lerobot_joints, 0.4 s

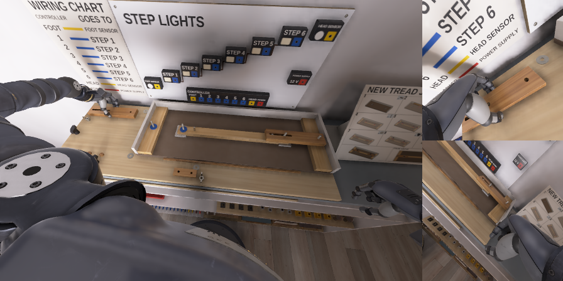R joints 58 93 -77 131 73 -38 9, 397 -313 993, 0 0 -100, 84 55 0, 8, tips 15 30 125, 15 63 126, 6 43 74, -10 40 66, -21 39 59. L joints 68 91 -101 67 113 -28 -13, 399 718 909, -8 -3 -100, -93 -35 8, 50, tips 15 -13 125, 23 -78 126, 6 -79 126, -10 -40 66, -21 -39 60. Torso joints 770. Base. Head 26 56. Camera 114 31 1469, 50 25 -83, 44 -90 0
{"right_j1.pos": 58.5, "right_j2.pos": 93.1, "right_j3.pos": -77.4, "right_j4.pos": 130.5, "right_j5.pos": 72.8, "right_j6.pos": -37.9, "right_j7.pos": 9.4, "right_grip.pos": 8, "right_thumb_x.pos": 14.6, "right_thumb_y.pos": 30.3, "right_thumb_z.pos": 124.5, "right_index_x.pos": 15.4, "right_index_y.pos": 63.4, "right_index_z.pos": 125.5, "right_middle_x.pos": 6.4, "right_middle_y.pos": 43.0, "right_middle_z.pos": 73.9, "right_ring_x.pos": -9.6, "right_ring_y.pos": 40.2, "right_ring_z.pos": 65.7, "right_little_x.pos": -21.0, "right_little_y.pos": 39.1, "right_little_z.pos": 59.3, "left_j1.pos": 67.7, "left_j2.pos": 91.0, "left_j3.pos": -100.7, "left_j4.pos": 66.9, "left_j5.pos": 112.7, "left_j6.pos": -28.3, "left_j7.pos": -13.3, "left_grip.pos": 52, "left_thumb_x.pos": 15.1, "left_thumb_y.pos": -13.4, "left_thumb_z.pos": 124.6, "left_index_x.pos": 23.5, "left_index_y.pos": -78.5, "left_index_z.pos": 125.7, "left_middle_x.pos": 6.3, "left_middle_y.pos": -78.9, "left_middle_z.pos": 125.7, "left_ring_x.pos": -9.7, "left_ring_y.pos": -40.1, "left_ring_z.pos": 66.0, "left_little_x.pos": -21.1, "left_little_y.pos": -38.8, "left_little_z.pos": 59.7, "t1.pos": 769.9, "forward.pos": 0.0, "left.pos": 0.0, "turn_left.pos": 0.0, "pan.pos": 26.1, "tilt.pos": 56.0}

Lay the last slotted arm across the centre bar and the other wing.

{"right_j1.pos": 58.5, "right_j2.pos": 93.3, "right_j3.pos": -77.4, "right_j4.pos": 130.6, "right_j5.pos": 72.9, "right_j6.pos": -37.8, "right_j7.pos": 9.3, "right_grip.pos": 9, "right_thumb_x.pos": 14.6, "right_thumb_y.pos": 30.4, "right_thumb_z.pos": 124.5, "right_index_x.pos": 15.2, "right_index_y.pos": 63.8, "right_index_z.pos": 125.5, "right_middle_x.pos": 6.3, "right_middle_y.pos": 43.1, "right_middle_z.pos": 73.8, "right_ring_x.pos": -9.6, "right_ring_y.pos": 40.2, "right_ring_z.pos": 65.2, "right_little_x.pos": -21.2, "right_little_y.pos": 39.6, "right_little_z.pos": 58.9, "left_j1.pos": 68.6, "left_j2.pos": 92.4, "left_j3.pos": -99.2, "left_j4.pos": 68.4, "left_j5.pos": 110.3, "left_j6.pos": -30.3, "left_j7.pos": -12.2, "left_grip.pos": 34, "left_thumb_x.pos": 16.1, "left_thumb_y.pos": -33.8, "left_thumb_z.pos": 121.0, "left_index_x.pos": 22.6, "left_index_y.pos": -67.2, "left_index_z.pos": 123.4, "left_middle_x.pos": 5.9, "left_middle_y.pos": -67.3, "left_middle_z.pos": 122.4, "left_ring_x.pos": -9.7, "left_ring_y.pos": -40.1, "left_ring_z.pos": 61.3, "left_little_x.pos": -20.2, "left_little_y.pos": -39.3, "left_little_z.pos": 55.4, "t1.pos": 770.0, "forward.pos": 0.0, "left.pos": 0.0, "turn_left.pos": 0.0, "pan.pos": 25.9, "tilt.pos": 56.0}
